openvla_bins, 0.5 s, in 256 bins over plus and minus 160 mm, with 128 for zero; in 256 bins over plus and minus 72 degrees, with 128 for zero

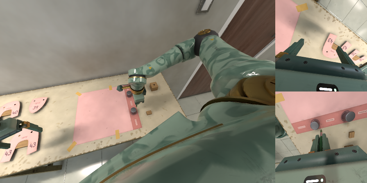R -4 60 572, -2 57 82, -24 -80 55, 10. L -505 204 420, 0 58 81, -84 45 -32, 110. Base. Head -33 54. Camera 600, 0 -58 -81

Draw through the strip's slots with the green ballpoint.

121 177 94 128 128 128 0 128 128 128 128 128 128 255 128 128 128 128 128
